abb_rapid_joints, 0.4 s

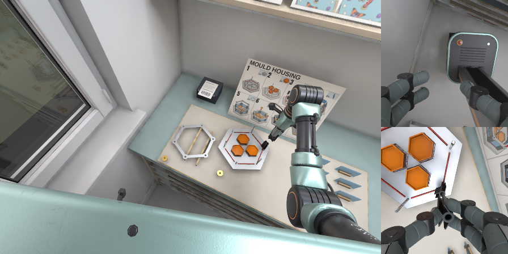R joints 22 6 83 6 -105 37, 534 -284 165, 1 -1 -100, 79 -62 1, 2, tips 0 -9 145, 12 10 147, -12 9 147. L joints -55 1 136 1 -81 91, 131 240 107, 0 0 -100, 0 -100 0, 38, tips 0 28 146, 12 -27 147, -12 -27 147. Torso joints 930. Base. Camera 119 10 826, 51 8 -86, 15 -99 0
T_ROB_R: MoveAbsJ [22.3,6.5,82.7,5.6,-104.6,37.1], vmax, fine, tool0;
T_ROB_R: g_MoveTo 1.7;
T_ROB_R: Set_thumb [0.0,-9.3,145.3];
T_ROB_R: Set_index [11.5,9.5,146.9];
T_ROB_R: Set_middle [-11.5,9.4,146.8];
T_ROB_L: MoveAbsJ [-55.2,1.1,135.8,0.5,-80.6,90.9], vmax, fine, tool0;
T_ROB_L: g_MoveTo 38.3;
T_ROB_L: Set_thumb [0.0,28.5,145.7];
T_ROB_L: Set_index [11.5,-27.0,146.6];
T_ROB_L: Set_middle [-11.5,-27.0,146.6];
Set_torso [930.0];
Set_base [0.0,0.0,0.0];

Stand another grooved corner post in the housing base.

T_ROB_R: MoveAbsJ [34.3,-1.2,63.3,-1.6,-96.3,24.9], vmax, fine, tool0;
T_ROB_R: g_MoveTo 0.0;
T_ROB_R: Set_thumb [0.0,5.7,138.4];
T_ROB_R: Set_index [11.5,-2.6,142.0];
T_ROB_R: Set_middle [-11.5,-3.4,141.0];
T_ROB_L: MoveAbsJ [-55.3,1.0,135.9,0.4,-80.5,90.8], vmax, fine, tool0;
T_ROB_L: Set_thumb [0.0,28.2,145.6];
T_ROB_L: Set_index [11.5,-26.8,147.0];
T_ROB_L: Set_middle [-11.5,-26.8,147.0];
